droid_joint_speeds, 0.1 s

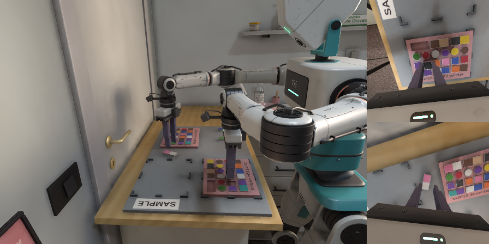R joints 89 9 -87 47 87 -93 62, 606 -103 75, -1 -1 -100, -41 -91 1, 37. L joints 91 39 -91 120 -90 89 82, 370 125 68, 1 -1 -100, 1 -100 1, 27. Torso joints 383. Base. Camera 446 829 509, 10 -93 -34, -99 -9 -5

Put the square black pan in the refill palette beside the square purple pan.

[-0.07, -0.07, -0.01, -0.10, -0.04, 0.06, -0.03, 0.71, -0.10, 0.06, -0.07, 0.05, -0.14, -0.08, -0.01, 0.82, 0.000, 0.000, 0.000, 0.00]
